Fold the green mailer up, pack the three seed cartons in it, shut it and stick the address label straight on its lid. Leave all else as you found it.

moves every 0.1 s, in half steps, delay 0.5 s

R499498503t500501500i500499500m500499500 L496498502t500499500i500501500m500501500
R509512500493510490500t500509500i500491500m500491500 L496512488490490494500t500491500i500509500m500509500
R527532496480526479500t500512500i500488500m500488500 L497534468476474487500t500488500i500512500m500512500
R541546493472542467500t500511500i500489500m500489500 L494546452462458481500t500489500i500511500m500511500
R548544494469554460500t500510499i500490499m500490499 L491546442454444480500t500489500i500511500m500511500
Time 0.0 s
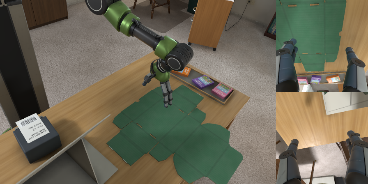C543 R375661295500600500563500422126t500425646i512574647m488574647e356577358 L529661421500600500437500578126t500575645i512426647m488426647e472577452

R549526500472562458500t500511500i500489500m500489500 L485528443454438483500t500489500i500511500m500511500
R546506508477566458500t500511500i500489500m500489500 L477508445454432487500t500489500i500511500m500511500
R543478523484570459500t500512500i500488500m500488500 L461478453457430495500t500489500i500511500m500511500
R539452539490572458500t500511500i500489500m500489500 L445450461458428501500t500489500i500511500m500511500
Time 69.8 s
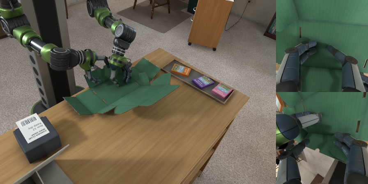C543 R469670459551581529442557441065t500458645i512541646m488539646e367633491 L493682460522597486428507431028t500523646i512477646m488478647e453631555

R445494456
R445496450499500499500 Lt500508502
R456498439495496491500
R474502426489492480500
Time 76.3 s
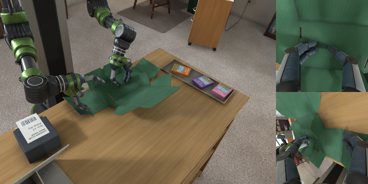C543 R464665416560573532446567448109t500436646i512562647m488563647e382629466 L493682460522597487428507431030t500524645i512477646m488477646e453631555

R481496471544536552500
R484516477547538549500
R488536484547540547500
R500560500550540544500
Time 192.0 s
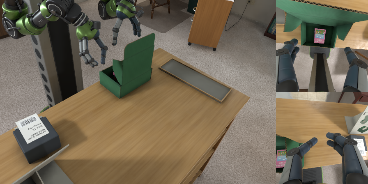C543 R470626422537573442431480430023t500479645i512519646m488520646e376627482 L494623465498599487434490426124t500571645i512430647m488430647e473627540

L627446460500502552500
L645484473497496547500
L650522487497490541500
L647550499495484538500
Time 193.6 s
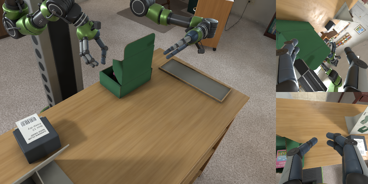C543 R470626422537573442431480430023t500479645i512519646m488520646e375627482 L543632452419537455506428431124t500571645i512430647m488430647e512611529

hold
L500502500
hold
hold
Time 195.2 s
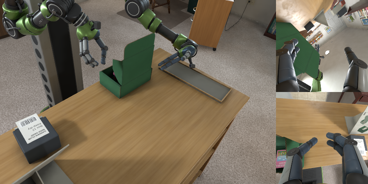C543 R470626422537573442431480430023t500479645i512519646m488520646e376627482 L547643452431505428548429448124t500571645i512430647m488430647e506616535

B482535501
B486527500
hold
L493500487501500499500
hold
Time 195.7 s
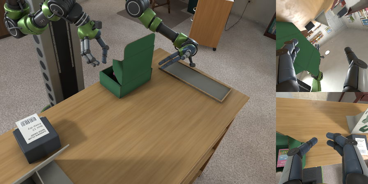C543 R472627428538573443431480430023t500479645i512519646m488520646e378627490 L549643458431506428548430448124t500571645i512430647m488430647e508616543

hold
L500498506
hold
hold
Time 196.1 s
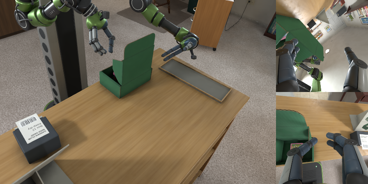C543 R476625440537572442432479430023t500479645i512519646m488520646e380627498 L553642470431504428549429449124t500571645i512430647m488430647e510616551

hold
hold
hold
hold
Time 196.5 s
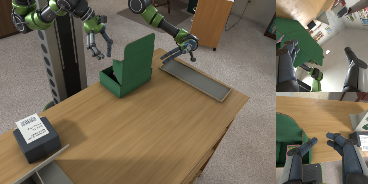C543 R474626436537573443431480430023t500479645i512519646m488520646e380627497 L551643466431506428548429448124t500571645i512430647m488430647e510616550

hold
hold
hold
R498520532503498500500 L500498500500502500500
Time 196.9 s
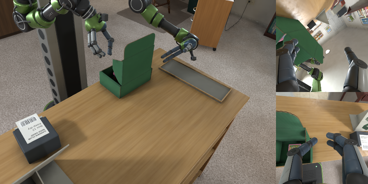C543 R475626437537573442431480430023t500479645i512519646m488520646e380627497 L552643468431505428548429449124t500571645i512430647m488430647e510616550

R497544564504496499500 L503498497
R493570586 L503498497500504500500
R492584587503498497500
R494596572502504496500
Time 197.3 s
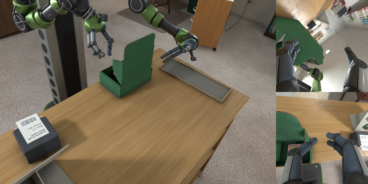C543 R475626437537573442431480430023t500479645i512519646m488520646e380627497 L551642467431505428548429449124t500571645i512430647m488430647e510616550

R500608555500510494500 L499498501500500500500
R513614551500514497500
R525614556500512500500
R543604572500504503500
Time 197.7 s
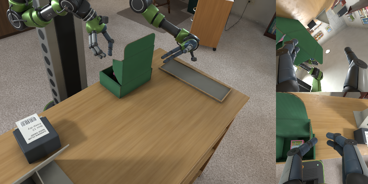C543 R474634447538574444432481429023t500479645i512519646m488520646e370625500 L552643467430505429548429448124t500571645i512430647m488430647e512615549

R561594585498496504500
R582588582497492503500
R595580569497490500500
R576558546
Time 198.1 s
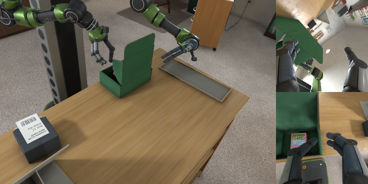C543 R476651455536573442428482433023t500479645i512519646m488520646e361623497 L552642467430505429548429448124t500571645i512430647m488430647e512615549

R547534527500494500500
hold
hold
hold
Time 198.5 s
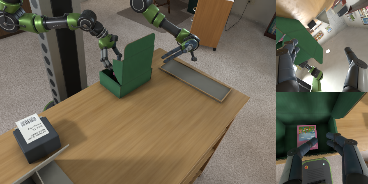C543 R487665467535573441429480432023t500479645i512519646m488520646e368625489 L552642467430505429548429448124t500571645i512430647m488430647e512615549

hold
hold
hold
hold
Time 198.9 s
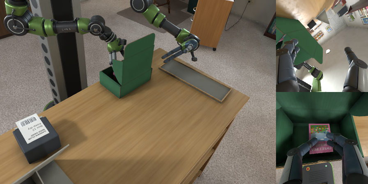C543 R493670470536573442431479431023t500479645i512519646m488520646e373627488 L552643467430505429548429448124t500571645i512430647m488430647e512615549

L497500500
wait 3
R497510497499498499500 L481500521t500496500i500504500m500504500
R497520494 L465502541501498501500t500488500i500512500m500512500
R496528496 L453506555501496501500t500488500m500512500
R496528498 L449508556t500488500i500511500m500511500
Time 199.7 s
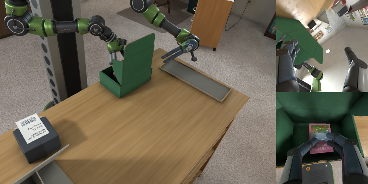C543 R493670470537573442431480430023t500479645i512519646m488520646e374627489 L552643467430505429548429448124t500571645i512430647m488430647e512615549

R493528498t500497501 L447514552503496503500t500489500i500511500m500512500
L445520546t500488500i500511500m500512500
Rt500495502 L442524538504496504500t500488500i500511500m500512500
Rt500494502m500498501 L441522531503496506500t500488500i500511500m500512500
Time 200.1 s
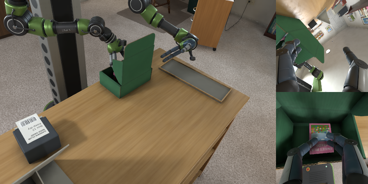C543 R493671470538572442432480430022t500481645i512519646m488520646e373626489 L550643470430505429548430448109t500564646i512437647m488438647e509617551

L440518518503496506500t500488500i500511500m500512500
Rt500493502 L442512505504496507500t500488500i500512500m500512500
Rt500492503m500497501 L445504491507494507500t500488500i500512500m500512500
Rt500492503 L453494479507492507500t500495500i500511500m500505500
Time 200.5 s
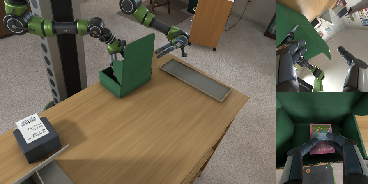C543 R493671470539571442432480430021t500482644i512519646m488522646e373626489 L541646479432506427550431448079t500548646i512452647m488453647e495624558

Rt500491503 L460478469505492506500t500495500i500505500m500505500
Rt500491503 L466462464501492501500t500497499i500502499
R494526497t500490503 L473450462495492494500t500489497i500506498m500508498
L476446465489492488500t500483495i500512497m500513497
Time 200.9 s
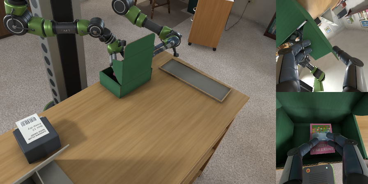C543 R493671470539571442431480430021t500482644i512519646m488521646e373626489 L532648481434505425554434448051t500534646i512465647m488467647e485627562

Rt500489503m500497501 L478448468482492481500t500501500i500501500m500501500
L477450467480492475500t500508502i500499501m500496501
Rt500488503 L472446452474490467500t500512504i500498502
Rt500488504 L468444442470490459500t500508502i500499501
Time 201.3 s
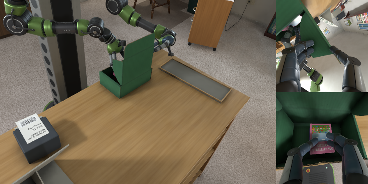C543 R493671470539571442431480430021t500482645i512519646m488520646e373626489 L527645477436506423557436448042t500529645i512470646m488471647e479628564

Rt500487504 L472454452467490457500
Rm500498501 L478472474469492458500i500503500
L485488495470492457500t500499499m500501500
Rt500486503 L489498505472492458500t500490498i500508498m500505499
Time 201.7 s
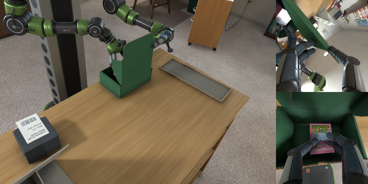C543 R493671470539571442431480430021t500481645i512519646m488520647e373626489 L523637472440506420552427456038t500528645i512471646m488474646e475628565

L490502510470492454500t500482495i500515496m500511497
Rm500499500 L493506510470490451500t500475492i500522494m500517495
Rt500486503 L494512511470490448500t500481494i500516496m500511497
Rt500485503 L495516513470490448500t500488497i500508499m500505500
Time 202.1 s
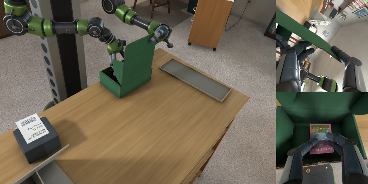C543 R493671470539571442431480430021t500481645i512519646m488519647e373626489 L519631466445506417535411470046t500533646i512468647m488472646e474628565

L498518513472490447500t500496499i500503500m500498502
Rm500501500 L500520514473488445500t500499501i500498502m500495503
L500520514473488445500t500501501i500495502m500494502
Rt500485503 L500522514475488444500t500501501i500493502m500495502
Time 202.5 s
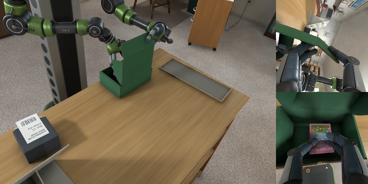C543 R493671470539571442431481430022t500480645i512519646m488519647e373626489 L517630467450506413514402485022t500521643i512479644m488485643e473628566

Rt500484503 L500528514475486438500t500501501i500492502m500496501
L500536514475482436500t500501500i500491502m500497501
L498544513480482447500m500497500
Rt500483504m500501501 L498550510488486467500t500500499
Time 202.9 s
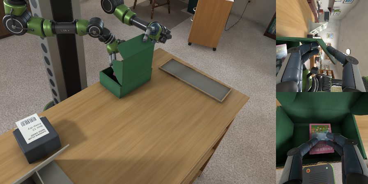C543 R493671470540571442431481430022t500480645i512519646m488519646e373626489 L516632469458506409484401501020t500522644i512486644m488483645e473628566

L500552506497490491500t500499500i500490503m500498500
Rm500502501 L501552504508494512500
L505542506526500519500i500482506
Rt500483504 L508530509545506521500
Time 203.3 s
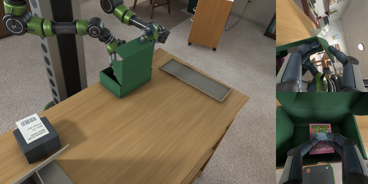C543 R493671470540571442432481430022t500480645i512519646m488519646e373626489 L516635471467505406457410510026t500525645i512486644m488480646e472628567

L512518513559510519500
Rt500482503 L515500516565510513500
L515494522566506506500
Rm500503501 L516490523568502499500
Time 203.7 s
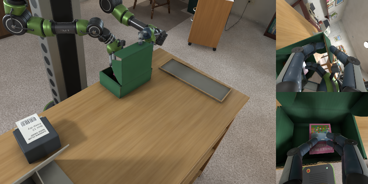C543 R493671470540571442431481430022t500480645i512519646m488519647e373626489 L515641472472505404452413510024t500529646i512499638m488478646e470628568

L516488523565496494500t500495499
L515488522564490489500
Rt500482503 L511486520561482484500
L508486517557476479500t500499499i500496500m500495500
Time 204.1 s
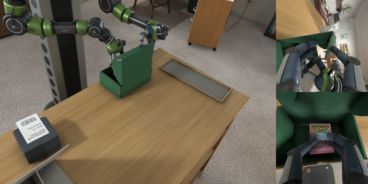C543 R493671470540571442431481430022t500480645i512519646m488519646e373626489 L516642475466531411458410485036t500531646i512478646m488477646e469628569

Rt500481504m500504501 L502484514550468475500
L498486510543460473500t500498499
L494488508536454471500
L493488507531452471500t500495499
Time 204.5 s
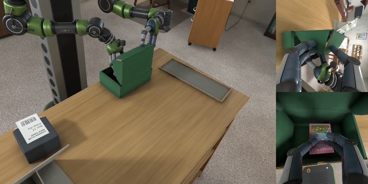C543 R493671470540571442431481430022t500480645i512519646m488519646e373626489 L517641478469556424456420459036t500530646i512476647m488477646e468628569

L497492506520464478500
L500496503512478486500t500494499
hold
Rm500500501 Lt500495499
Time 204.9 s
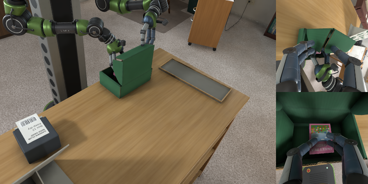C543 R493671470540571442431481430024t500479645i512519646m488521647e373626489 L518639480492579440457443430043t500532646i512472647m488473646e462628573

Rm500499500
Lt500496500
L503506500
R499520499
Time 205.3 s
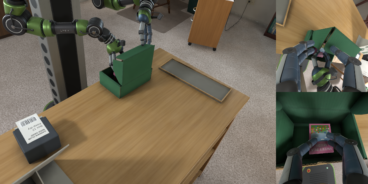C543 R493671470540571442431482430025t500479645i512519646m488522647e373626489 L517637481509584447463453420040t500530645i512472647m488473646e458628578

R499512499m500498499
R499500499
R500486500
R497470506
R493454510t500489501
